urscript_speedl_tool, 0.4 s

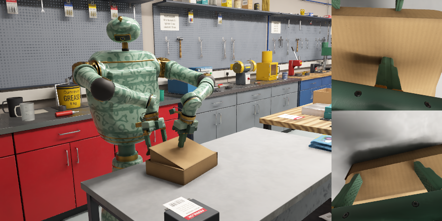R -53 422 1334, 16 98 -14, 64 0 77, 100. L 55 410 1294, -23 96 18, 77 6 64, 0. Base. Camera 525, -1 19 98, 100 4 0

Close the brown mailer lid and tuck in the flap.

speedl(in_tool([0.015, 0.003, -0.003, 0.00, 0.00, 0.00]), a=5) # right
rq_move(23) # right
speedl(in_tool([-0.005, 0.004, -0.033, 0.17, -0.12, 0.40]), a=5) # left
rq_move(220) # left
set_base([0.000, 0.000, 0.000])
